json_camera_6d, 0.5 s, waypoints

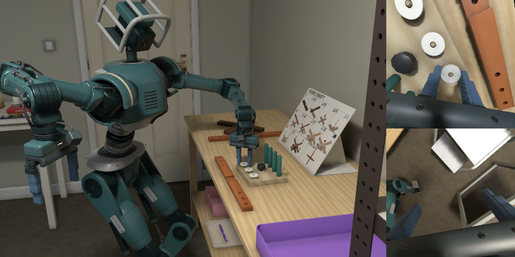R -309 133 877, 3 95 31, -36 30 -89, 110. L 209 139 1573, 4 95 31, -87 -12 47, 33. Base. Camera 659, -3 -95 -31
{"right": {"position": [-0.309, 0.133, 0.877], "rotation": [0.933, 0.081, -0.350, -0.357, 0.296, -0.886], "gripper": 0.110}, "left": {"position": [0.209, 0.139, 1.573], "rotation": [-0.486, 0.285, -0.826, -0.873, -0.118, 0.473], "gripper": 0.033}, "base": [0.000, 0.000, 0.000]}

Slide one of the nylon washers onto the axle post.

{"right": {"position": [-0.309, 0.133, 0.877], "rotation": [0.933, 0.081, -0.350, -0.357, 0.296, -0.886], "gripper": 0.110}, "left": {"position": [0.209, 0.113, 1.570], "rotation": [-0.471, 0.287, -0.834, -0.881, -0.113, 0.459], "gripper": 0.027}, "base": [0.000, 0.000, 0.000]}
